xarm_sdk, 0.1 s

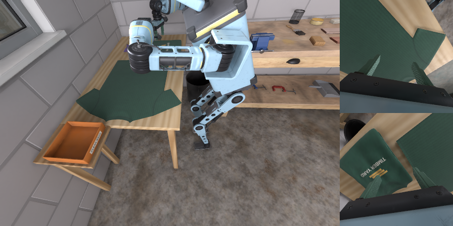R 368 -412 989, 0 -1 -100, 47 88 -1, 87. L 418 -5 998, 7 8 -99, -40 92 5, 86. Base. Camera 256 821 1481, 6 -63 -77, -100 1 -8
right.set_servo_cartesian([367.8, -411.6, 989.1, -179.6, 0.2, 152.2])
right.set_gripper_position(672)
left.set_servo_cartesian([417.6, -4.6, 997.8, 177.4, 5.3, -156.7])
left.set_gripper_position(667)
base.move(0.0, 0.0, 0.0)

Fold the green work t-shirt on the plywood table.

right.set_servo_cartesian([362.6, -403.8, 974.1, -179.6, 0.2, 144.2])
right.set_gripper_position(626)
left.set_servo_cartesian([401.4, 15.3, 980.8, 176.8, 6.8, -150.2])
left.set_gripper_position(628)
